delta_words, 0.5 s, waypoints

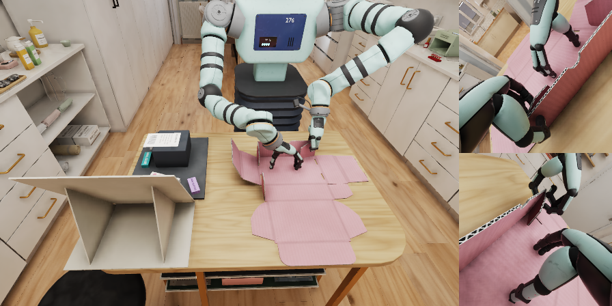R 186 551 595, 2 100 -2, 100 -2 3, 70, tips 13 -2 105, 18 80 105, 4 81 105. L 287 526 660, -1 100 0, 11 0 99, 8, tips 14 -24 91, 15 -52 89, 5 -37 57. Base. Camera 565, 0 64 77, 100 0 0

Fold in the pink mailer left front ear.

R left 2 down 14 tipaway 1 tipleft 1 close 15t500510501i500493501m500496500 L left 10 down 1 away 4 tipaway 0 close 8t501493501i500504502m500500501 B500500500
